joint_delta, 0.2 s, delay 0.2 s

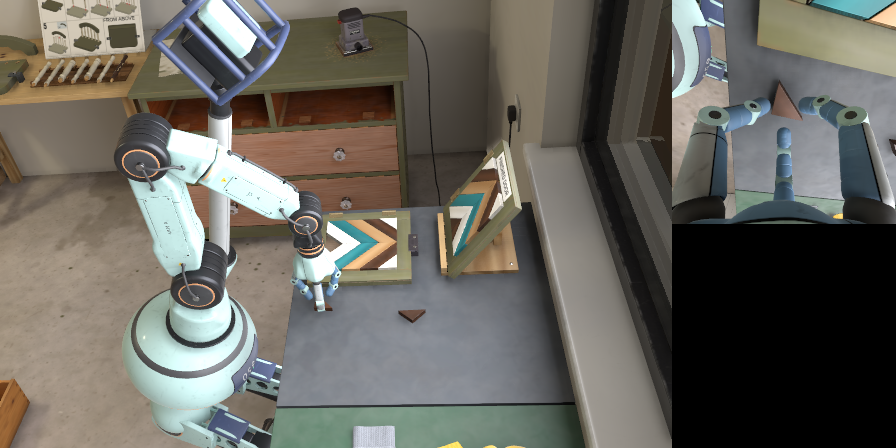R joints -20 -21 142 -7 46 27, 238 72 33, -1 -1 -100, 100 -6 -1, 37, tips 0 -26 146, 23 13 146, -24 14 146. Torso joints 22. Base. Camera 767 -947 1226, -31 69 -65, 94 32 -11

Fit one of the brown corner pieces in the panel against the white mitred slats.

R502510509501478498492t500504500i495497499m505497499 B500500500
